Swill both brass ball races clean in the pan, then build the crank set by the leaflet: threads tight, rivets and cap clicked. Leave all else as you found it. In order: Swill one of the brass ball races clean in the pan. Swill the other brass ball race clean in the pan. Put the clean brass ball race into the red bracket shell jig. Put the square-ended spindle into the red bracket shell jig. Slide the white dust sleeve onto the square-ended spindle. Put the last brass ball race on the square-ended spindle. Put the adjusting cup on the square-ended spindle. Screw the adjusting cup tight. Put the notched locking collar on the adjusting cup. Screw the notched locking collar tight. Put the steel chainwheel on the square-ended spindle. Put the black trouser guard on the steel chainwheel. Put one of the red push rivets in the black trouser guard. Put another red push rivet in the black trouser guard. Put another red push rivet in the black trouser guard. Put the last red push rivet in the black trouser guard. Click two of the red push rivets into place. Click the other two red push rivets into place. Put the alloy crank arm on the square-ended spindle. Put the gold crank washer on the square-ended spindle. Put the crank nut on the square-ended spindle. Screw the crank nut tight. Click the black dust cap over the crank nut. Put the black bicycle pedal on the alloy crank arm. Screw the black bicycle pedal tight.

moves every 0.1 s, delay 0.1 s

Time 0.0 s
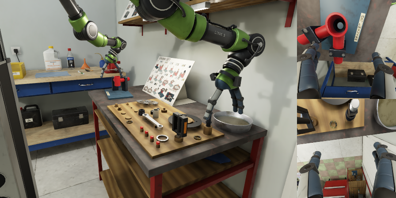C518 R561559395500600500591500540126t500425646i512574647m488574647e499473381 L431559585500600500409500460126t500575645i512426647m488426647e410486515

R498499499 L499499499
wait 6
R499499498
hold
Rt500501500i500499500m500499500 Lt500499500i500501500m500501500
R501497500501498498500t500509500i500491500m500491500 L501494502503499499500t500491500i500509500m500509500
R505495503503496495500t500512500i500488500m500488500 L502488508506497497500t500488500i500512500m500512500
R510491507505491490500t500511499i500489499m500489499 L508476516512496493500t500489500i500511500m500511500
R513485510507485485500t500510499i500490499m500490499 L517463524518494490500t500489500i500511500m500511500
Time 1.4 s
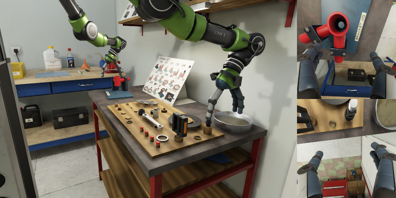C518 R563558396502600501590497543111t500435646i512563647m488563647e497475380 L432557586502600504409503458112t500565646i512436647m488436647e410487514

R509478512507480481500t500511500i500489500m500489500 L528450525523494486500t500489500i500511500m500511500
R503474511507477479500t500512500i500488500m500488500 L538442522526494484500t500489500i500511500m500511500
R492472509505476480500t500512500i500488499m500488499 L545437513526496482500t500489500i500511500m500511500
R482472505504475481500t500512495i500488494m500488494 L548436504525497482500t500489500i500511500m500511500
R472474500502475483500t500512490i500487489m500487489 L548436496523498481500t500489500i500511500m500511500
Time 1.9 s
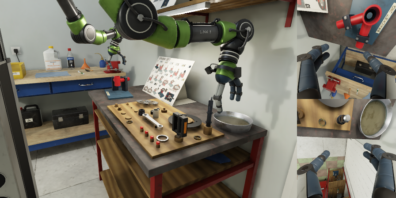C518 R566549401526596514571472565076t500452645i512546646m488546646e479491377 L446536596520591535416535458079t500549646i512453647m488453647e409491507

R463476496500475486500t500513485i500487486m500487486 L547438490521499481500t500489500i500511500m500511500
R455479492498476489500t500511489i500489490m500489490 L544441483519499480500t500489500i500512500m500512500
R448482488496476491500t500508495i500495497m500495497 L541444478517499480500t500488500i500512500m500512500
R443486484494476493500t500504499i500498499m500498499 L538448473514500480500t500488500i500512500m500512500
R438490480492477495500t500501499i500496499m500496499 L535452470513500480500t500495499i500504499m500504499
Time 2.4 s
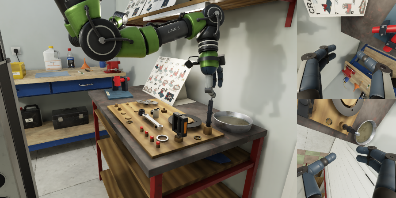C518 R550540399536590524539463584042t500470631i512529632m488529632e455502371 L465511591541570559431566470044t500531646i512470647m488470647e409496497

R435494477491477498500t500505498i500496498m500496498 L533456468511500480500t500485495i500512497m500512497
R432498473490478501500t500511495i500492497m500492497 L531461465509501481500t500495499i500504499m500504499
R430501470488478504500t500504498i500497499m500497499 L528466464507501481500t500489497i500509498m500509498
R427504467487479506500t500498501i500501501m500501501 L525470464505501482500t500503502i500498501m500498501
R426506463486479509500i500503501m500503501 L521476465503500482500t500505502
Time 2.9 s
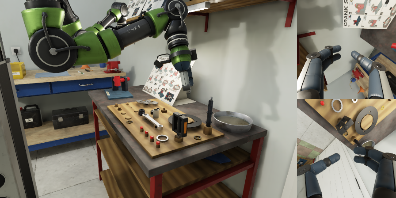C518 R523538390529593522509475596028t500477627i512523630m488523630e429506361 L478494578557548566452585480020t500518643i512481645m488481645e407500488

R424508460485479511500 L520480465502500482500
R426510459484480513500 L517486466500500484500
R429510459484481514500 L516491468499501486500
R441509464486485513500 L512495474498501489500
R455507471490488511500 L510498481498501491500
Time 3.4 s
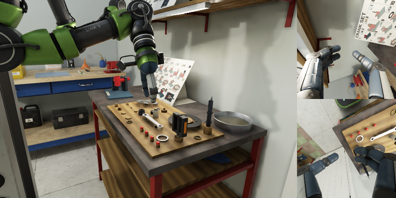C518 R492542374509599507483494598035t500474629i512526631m488526631e406502350 L486487564566533567472594481030t500524645i512477646m488477646e403502480

R472505482493493507500 L506499488
R485502490497496504500
hold
hold
hold
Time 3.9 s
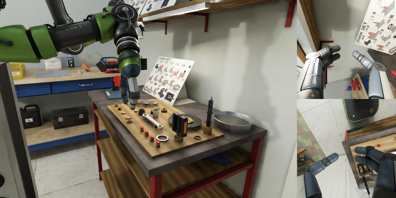C518 R483543368500600500475500597035t500474629i512526631m488526631e401500348 L488487561569530566478595479030t500524645i512477646m488477646e402503479

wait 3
L498499499
R499500499
hold
hold
B500500501
B500500506
L499499499 B499500516
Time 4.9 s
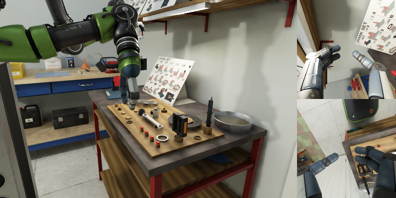C518 R482544368500600500475500597035t500474629i512526631m488526631e401500348 L487487561569530566478595479030t500524645i512477646m488477646e402503479

B498500529
B498500540
B497500550
B496500559
B496500567
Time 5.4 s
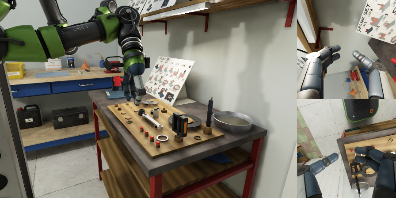C518 R485544380500600500462500593035t500474629i512526631m488526631e408500349 L465487572559530575481595477030t500524645i512477646m488477646e389503479

B496500574
B496500579
B495500582
B495500583
B495500583
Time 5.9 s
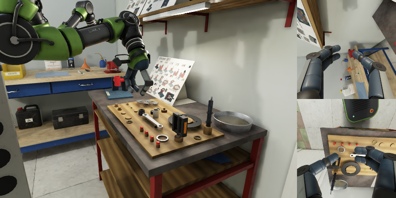C518 R486544406500600500439500579035t500474629i512526631m488526631e421500356 L415487585537530588488595472030t500524645i512477646m488477646e366503475

B496500581
B496499577
B496500572
B496500566
B497500557
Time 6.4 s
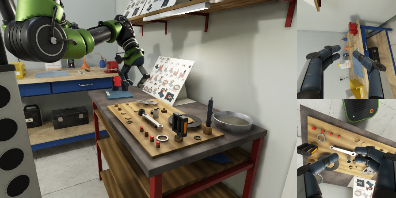C518 R480544431500600500419500559035t500474629i512526631m488526631e431500365 L363487584512530595496595470030t500524645i512477646m488477646e347503465

B497500548
B498500537
B498500526
B499500514
R501500499500500500500
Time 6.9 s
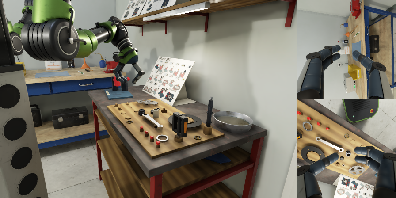C518 R474543443500600500412500547035t500474629i512526631m488526631e434500370 L336487578498530595500595470030t500524645i512477646m488477646e339503459

hold
hold
R500502499 L500501499
R500508498e500508500 L500507498e500508500
R499517498e500517500 L499516498e500517500
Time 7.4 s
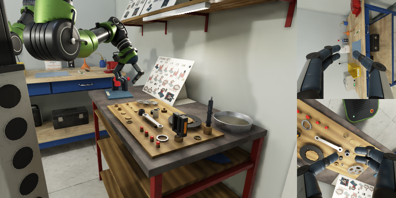C518 R475544443500600500412500547035t500474629i512526631m488526631e434500370 L336487577498530595500595470030t500524645i512477646m488477646e339503459

R500526498e500525500 L500526498e500525499
R500532499e500528500 L500532499e500528497
R500532500e500528500 L500532499e500528497
R500529499e500527500 L500529499e500528499
R500527499e500527500 L500527498e500528500
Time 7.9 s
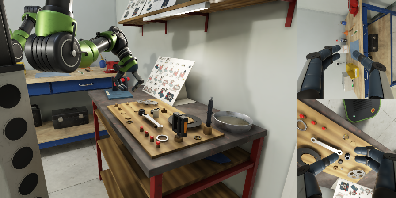C518 R474555443500600500412500547035t500474629i512526631m488526631e434511369 L336498577498530595500595470030t500524645i512477646m488477646e339514458

R500524498e500528500 L500524498e500527502
R500518499e500526501 L500518498e500524504
hold
hold
hold
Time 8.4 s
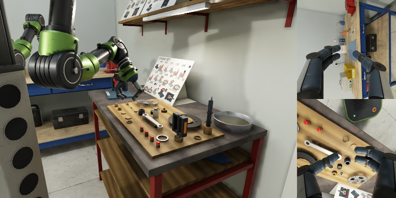C518 R474563443500600500412500547035t500474629i512526631m488526631e434519370 L336506577498530595500595470030t500524645i512477646m488477646e339522459

hold
R500504499
R500510499
R500524499
R500536499
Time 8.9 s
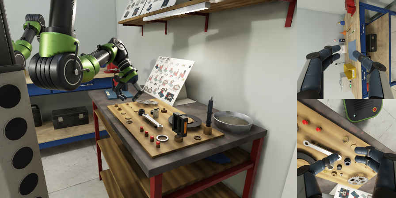C518 R475566443500600500412500547035t500474629i512526631m488526631e434519369 L336506577498530595500595470030t500524645i512477646m488477646e339522459

R500546499
R500548499
R500541499
R499530499
R499517499
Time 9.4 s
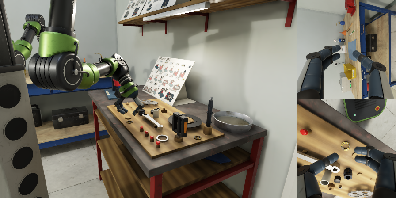C518 R475583443500600500412500547035t500474629i512526631m488526631e434519369 L336506577498530595500595470030t500524645i512477646m488477646e339522459

R499508499
R500503499
hold
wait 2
R500500498
R500501497
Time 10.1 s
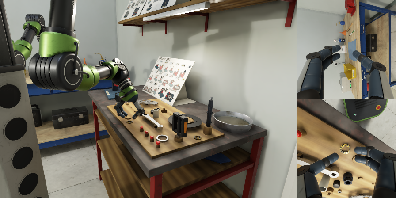C518 R474585443500600500412500547035t500474629i512526631m488526631e434519369 L336506577498530595500595470030t500524645i512477646m488477646e339522459

R501503496
R501505496
R500506497
R500506498
R500506499
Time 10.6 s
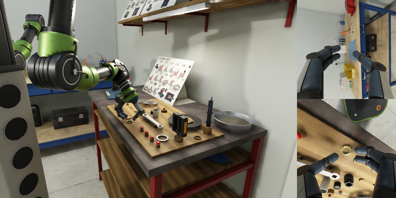C518 R475587442500600500412500547035t500474629i512526631m488526631e434519369 L336506577498530595500595470030t500524645i512477646m488477646e339522459

R500506499
R500506499
R500506499
R500506499
R500506499
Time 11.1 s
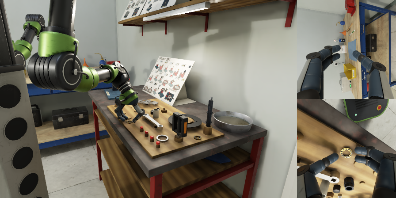C518 R475589442500600500412500547035t500474629i512526631m488526631e434519369 L336506577498530595500595470030t500524645i512477646m488477646e339522459

R500506499
R500506499
R500499499
hold
hold
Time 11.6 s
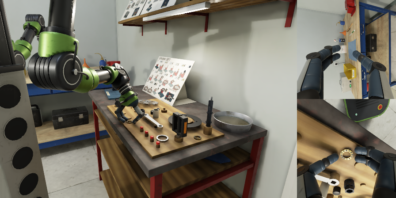C518 R475590442500600500412500547035t500474629i512526630m488526630e434519369 L336507577498530595500595470030t500524645i512477646m488477646e339522459

Rt500499501
hold
hold
R499500499t500505500i500495500m500495500
hold
Rt500505500i500495500m500495500
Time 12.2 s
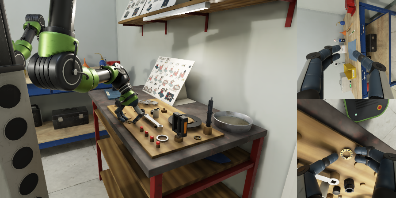C518 R475590442500600500412500547031t500475630i512523630m488523630e434519369 L336506577498530595500595470030t500524645i512477646m488477646e339522459

Rt500505500i500495500m500495500
Rt500505500i500495500m500495500
Rt500505500i500495500m500495500
Rt500501500i500499500m500499500
Rt500503498i500498499m500498499
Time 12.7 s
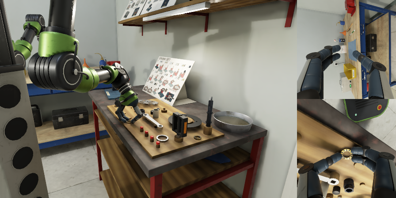C518 R474590442500600500412500547020t500481629i512518631m488518631e434519369 L336507577498530595500595470030t500524645i512477646m488477646e339522459

Rt500504497i500497498m500497498
Ri500498499
Ri500497498
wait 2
Rt500502501i500497499
hold
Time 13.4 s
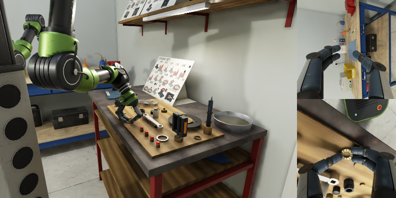C518 R474590442500600500412500547018t500483628i512518630m488518630e434519369 L336506577498530595500595470030t500524645i512477646m488477646e339522459

Rt500502500i500498499
hold
hold
hold
Rt500503499i500497499m500496499
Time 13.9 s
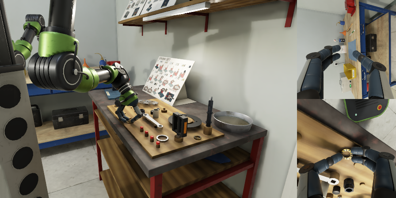C518 R474590442500600500412500547018t500483628i512518631m488518631e434519369 L336507577498530595500595470030t500524645i512477646m488477646e339522459

hold
Rt500504498i500495498m500495498
hold
Rt500505498m500494497
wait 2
R500496499
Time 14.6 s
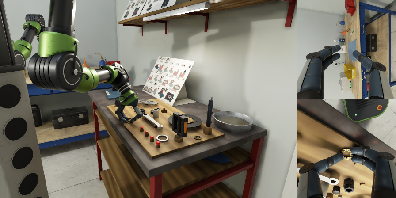C518 R474590442500600500412500547017t500484628i512518631m488518631e434519369 L336507577498530595500595470030t500524645i512477646m488477646e339522459

R503490499
R512481499500501500500
R523474499
R539471498500502500500
R552472498
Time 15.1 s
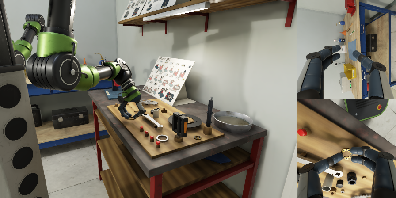C518 R480583442500600500412500548017t500483628i512517631m488517631e431519372 L336506577498530595500595470030t500524645i512477646m488477646e339522459

R562475498499501499500
R566479498
R568483498
R569486497500499499500
R570487497500498498500
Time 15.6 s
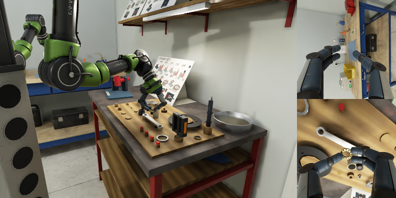C518 R506574442499600500413500548017t500483628i512517631m488517630e431523388 L336507577498530595500595470030t500524645i512477646m488477646e339522459

R570489497
R570490498499498498500
R570492498
R570494498499498499500
R570495498500498499500
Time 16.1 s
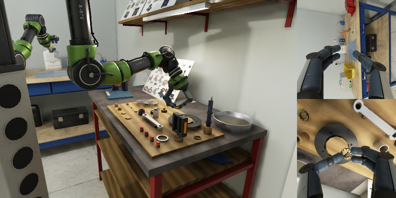C518 R535571440500600499411501546017t500483628i512517631m488517630e447525403 L336506577498530595500595470030t500524645i512477646m488477646e339522459

R570496498500498499500
R569497498500498498500
R569498498500498498500
R569500498500498498500t500506496m500495498
R569503498500498499500
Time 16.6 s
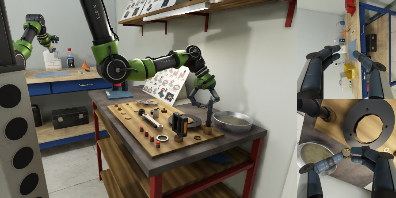C518 R563570439501600499410501543017t500483628i512517631m488517630e468521412 L336506577498530595500595470030t500524645i512477646m488477646e339522459

R568506498500498499500
R565511498500498499500
R559516498
R545519499
R529520499500499498500
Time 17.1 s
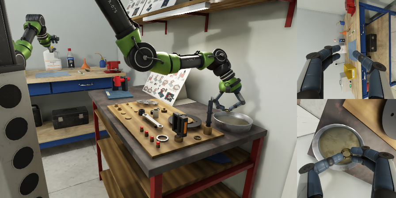C518 R589575438501600499409502541016t500484628i512517631m488518631e491510418 L337506577498530595500595470030t500524645i512477646m488477646e339522459

R514514500
R504508500
hold
hold
hold
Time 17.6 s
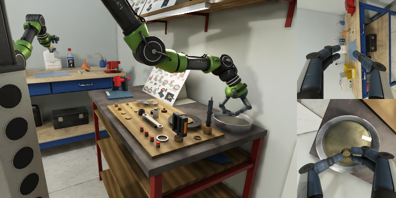C518 R593579438503600499409503541016t500484628i512517631m488518631e495508418 L336506577498530595500595470030t500524645i512477646m488477646e339522459

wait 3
R499498500
hold
hold
R499506500
R499514501
R499521501
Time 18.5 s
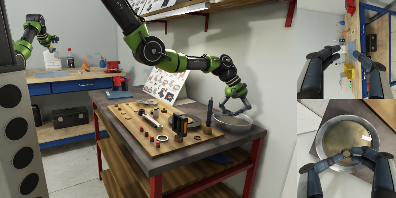C518 R593580439503600499409503541016t500484628i512517631m488518631e496507419 L336506577498530595500595470030t500524645i512477646m488477646e339522459

R499523502
R499521501
R498517500
R496511495
R493506489
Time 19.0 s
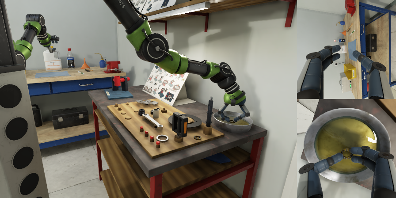C518 R593589439503600499409503541016t500484628i512517631m488518631e499505420 L337506577498530595500595470030t500524645i512477646m488477646e339522459

R497503486t500505498i500495498
R504500489
R512499506
R515499522
R509498531
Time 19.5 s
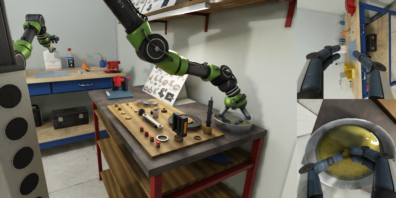C518 R594591437503600499409503541016t500483628i512517630m488517631e502502421 L336506577498530595500595470030t500524645i512477646m488477646e339522459

R498498527
R485498508
R478498488
R479498470
R487498463
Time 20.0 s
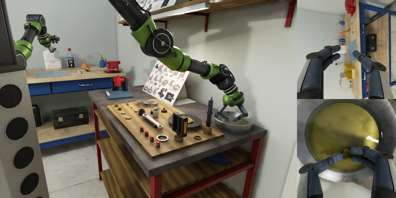C518 R592591442503600498409503541016t500483628i512517630m488517631e497506420 L337506577498530595500595470030t500524645i512477646m488477646e339522458

R500499473
R512500490
R519500513
R519499529
R509498533
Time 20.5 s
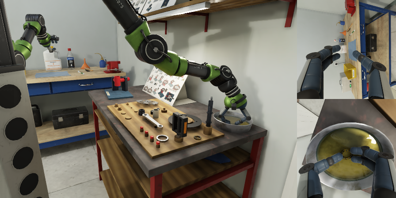C518 R594591437503600499409503541016t500483628i512517630m488517631e502502421 L336506577498530595500595470030t500524645i512477646m488477646e339522459

R497497527
R485498507
R478498487
R480498470
R487498464
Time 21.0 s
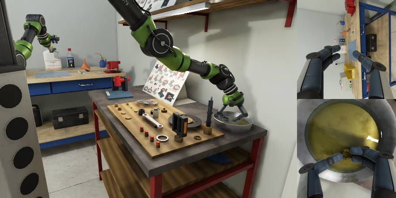C518 R592591442503600498409503541016t500483628i512516630m488517631e497506420 L336506577498530595500595470030t500524645i512477646m488477646e339522458

R500498474
R512499490
R519500513
R520499528
R509499533
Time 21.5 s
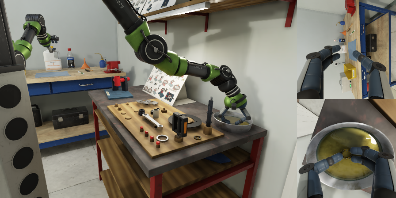C518 R594591437503600499409503541016t500483628i512516630m488517631e502502421 L336506577498530595500595470030t500524645i512477646m488477646e339522459

R497498527
R484498507
R478497487
R479498470
R487498464
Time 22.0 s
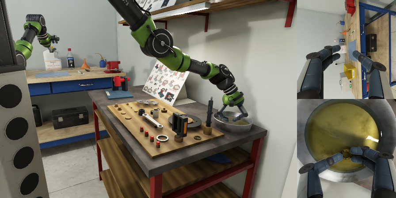C518 R592590442503600498409503541016t500483628i512516630m488517631e497506420 L336506577498530595500595470030t500524645i512477646m488477646e339522458

R501499474
R513499490
R520500513
R519499528
R509498533
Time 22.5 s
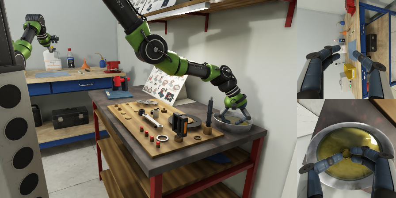C518 R595591437503600499409503541016t500483628i512516630m488517631e502502421 L336506577498530595500595470030t500524645i512477646m488477646e339522459

R497497527
R487498506
R483498487
R488499481
R496498485
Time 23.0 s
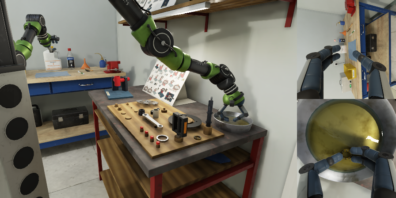C518 R593590442503600498409503541016t500483628i512516630m488517631e499504421 L336506577498530595500595470030t500524645i512477646m488477646e339522458

hold
R502499497
hold
hold
hold
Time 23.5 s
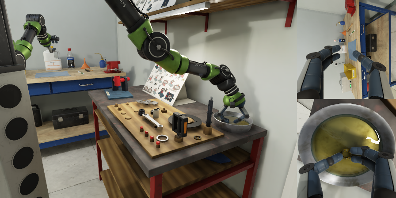C518 R593591440503600499409503541016t500483628i512516630m488517631e499504420 L337506577498530595500595470030t500524645i512477646m488477646e339522459

hold
hold
R495499494
R493499489
R497499485
